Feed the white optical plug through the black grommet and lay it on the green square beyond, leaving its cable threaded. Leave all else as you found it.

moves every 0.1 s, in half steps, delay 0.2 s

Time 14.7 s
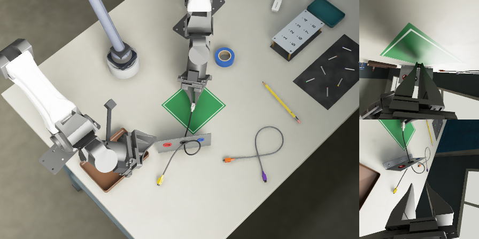C564 R472836394582556511554417517030 L498867439486569429598500481009

L502518506502500499500
hold
hold
L503512507504500499523
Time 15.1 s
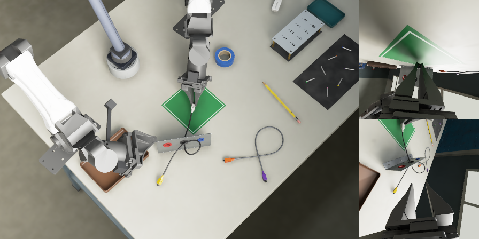C564 R472836394582556511554417517030 L498868438486568428598500481009

hold
hold
hold
L503506507
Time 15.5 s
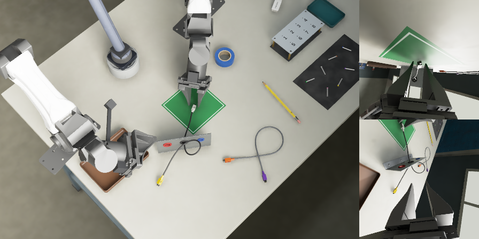C564 R472836394582556511554417517030 L498868438486568428598500481032

L502484506500500500500
L503458507496502500500
L503438514
L507428517
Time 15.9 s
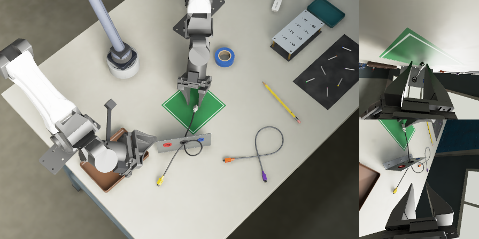C564 R472836394582556511554417517030 L498868438486568428598500481032

L507424523494500500500
L508422529
L506426530
L507432527
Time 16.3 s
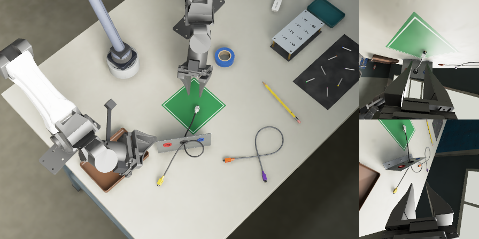C564 R472835394582556511554417517030 L498859442485568428598500480032

L506442526
L506450521
L503464514
hold
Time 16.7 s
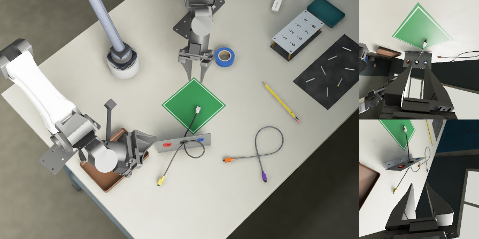C564 R472835394582556511554417517030 L500847449485567427598500480032

hold
hold
hold
hold
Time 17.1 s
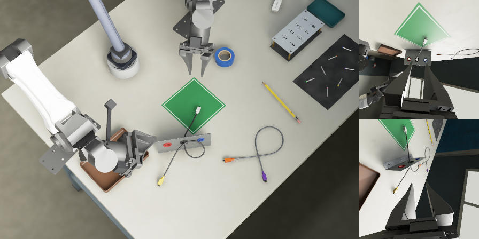C564 R472835394582556511554417517030 L500844451485567427598500481032

hold
hold
hold
hold
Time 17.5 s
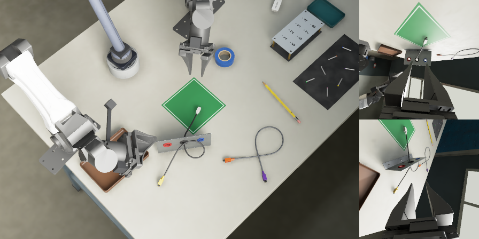C564 R472835394582556511554417517030 L500844451485567427598500481032

hold
hold
hold
hold
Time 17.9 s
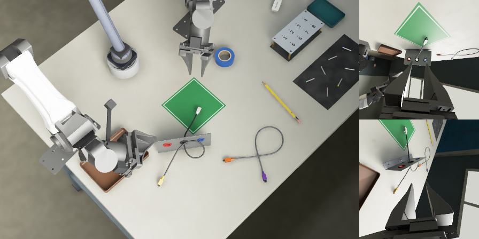C564 R472835394582556511554417517030 L500843451486567427598500481032

hold
hold
hold
hold
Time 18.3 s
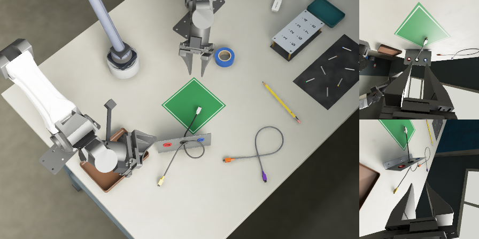C564 R472835394582556511554417517030 L500843451486567427598500481032

hold
hold
hold
hold
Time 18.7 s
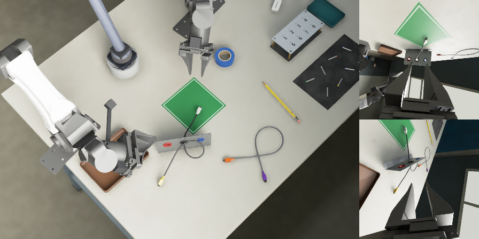C564 R472835394582556511554417517030 L500843451486567427598500481032

hold
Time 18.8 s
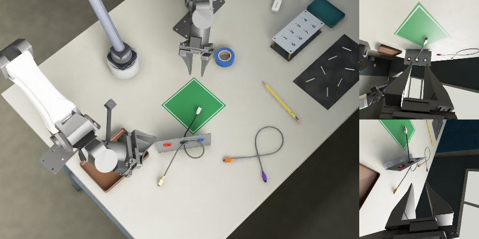C564 R472835394582556511554417517030 L500843451486567427598500481032

hold
hold
hold
hold
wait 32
done
